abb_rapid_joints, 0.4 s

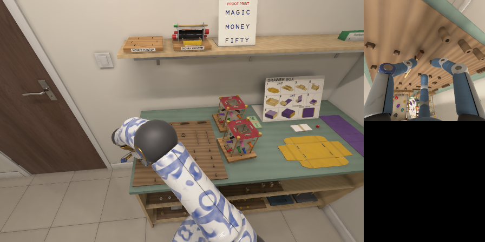R joints -47 48 -3 86 -28 51 63, 503 302 862, 26 -30 -92, 96 5 26, 37, tips 0 -26 146, 23 13 147, -23 13 147. Torso joints 534. Base. Head -2 43. Camera 23 149 1563, 73 -2 -68, -3 -100 0
MoveAbsJ [-47.0,48.1,-3.1,85.9,-27.5,50.8,62.7], vmax, fine, tool0;
g_MoveTo 36.5;
Set_thumb [0.0,-26.3,146.4];
Set_index [22.6,12.9,146.6];
Set_middle [-23.0,13.2,146.7];
Set_torso [533.8];
Set_base [0.0,0.0,0.0];
Set_head [-1.6,43.2];

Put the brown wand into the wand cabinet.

MoveAbsJ [-46.9,48.5,-3.0,85.6,-27.4,50.8,62.6], vmax, fine, tool0;
g_MoveTo 37.1;
Set_index [22.2,12.6,146.6];
Set_middle [-23.4,12.9,146.8];
Set_base [0.2,0.0,0.0];
Set_head [-1.7,43.1];
